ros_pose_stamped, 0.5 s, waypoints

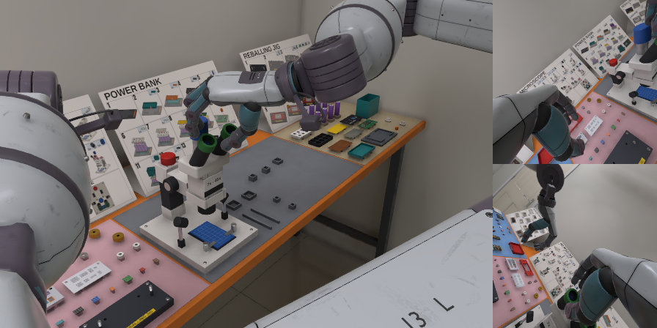R 646 163 296, 54 1 -84, 74 49 47, 41, tips 21 27 153, 30 89 155, 6 89 154. L 726 419 224, 0 0 -100, -94 33 0, 42, tips 21 -27 153, 30 -89 155, 6 -89 154. Base. Camera 129 645 608, 59 -66 -47, -75 -66 -2
right_pose: {position: {x: 0.6458, y: 0.1628, z: 0.2958}, orientation: {x: 0.486, y: 0.828, z: 0.145, w: 0.239}}
right_gripper: {position: 0.0413}
right_thumb: {thumb_x: 0.0212, thumb_y: 0.0272, thumb_z: 0.1527}
right_index: {index_x: 0.0301, index_y: 0.0890, index_z: 0.1545}
right_middle: {middle_x: 0.0061, middle_y: 0.0889, middle_z: 0.1545}
left_pose: {position: {x: 0.7260, y: 0.4191, z: 0.2243}, orientation: {x: 0.578, y: -0.816, z: -0.001, w: 0.000}}
left_gripper: {position: 0.0417}
left_thumb: {thumb_x: 0.0211, thumb_y: -0.0268, thumb_z: 0.1530}
left_index: {index_x: 0.0301, index_y: -0.0889, index_z: 0.1546}
left_middle: {middle_x: 0.0060, middle_y: -0.0889, middle_z: 0.1543}
base: {forward: 0.0000, left: 0.0000, turn_left: 0.000}

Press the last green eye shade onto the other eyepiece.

right_pose: {position: {x: 0.6342, y: 0.0615, z: 0.3235}, orientation: {x: 0.510, y: 0.842, z: 0.091, w: 0.149}}
right_gripper: {position: 0.0675}
right_thumb: {thumb_x: 0.0211, thumb_y: 0.0124, thumb_z: 0.1537}
right_index: {index_x: 0.0301, index_y: 0.1034, index_z: 0.1546}
right_middle: {middle_x: 0.0061, middle_y: 0.1037, middle_z: 0.1545}
left_pose: {position: {x: 0.7256, y: 0.4189, z: 0.2245}, orientation: {x: 0.578, y: -0.816, z: -0.001, w: 0.001}}
left_gripper: {position: 0.0419}
left_thumb: {thumb_x: 0.0210, thumb_y: -0.0270, thumb_z: 0.1530}
base: {forward: -0.0001, left: 0.0000, turn_left: 0.000}
